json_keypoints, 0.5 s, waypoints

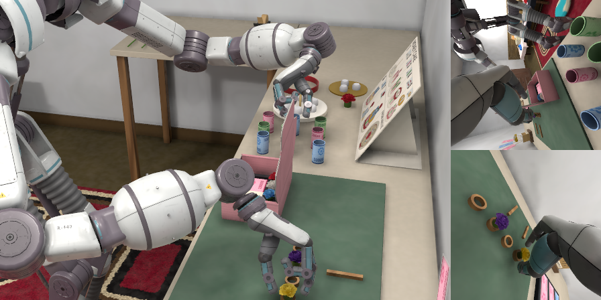R 758 -322 49, 12 -49 -87, 99 9 9, 27, tips 21 25 153, 22 92 155, 9 55 92. L 687 230 181, 35 -74 -58, 91 42 0, 17, tips 22 -32 153, 23 -84 155, 9 -54 93. Base. Camera 872 -1222 900, -23 84 -50, 97 25 -2
{"right": {"points": [743.8, -263.8, 153.2, 734.8, -324.3, 47.3, 781.7, -319.8, 51.4], "thumb": [21.0, 25.4, 153.0], "index": [21.7, 91.7, 154.7], "middle": [8.8, 54.5, 92.5]}, "left": {"points": [644.7, 318.4, 250.5, 703.1, 237.5, 181.3, 670.0, 222.0, 181.2], "thumb": [21.7, -32.3, 153.0], "index": [22.9, -84.0, 154.6], "middle": [8.8, -54.5, 92.9]}, "base": [0.0, 0.0, 0.000]}

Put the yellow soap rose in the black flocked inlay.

{"right": {"points": [743.3, -263.6, 153.6, 739.0, -323.7, 48.1, 777.8, -319.9, 51.5], "thumb": [22.0, 30.4, 153.0], "index": [22.4, 85.5, 154.7], "middle": [8.7, 54.5, 92.6]}, "left": {"points": [645.0, 318.3, 250.8, 703.4, 237.9, 181.2, 670.6, 222.3, 181.1], "thumb": [21.9, -32.6, 153.2], "index": [22.8, -84.2, 154.6], "middle": [8.7, -54.2, 93.2]}, "base": [0.3, 0.0, 0.000]}
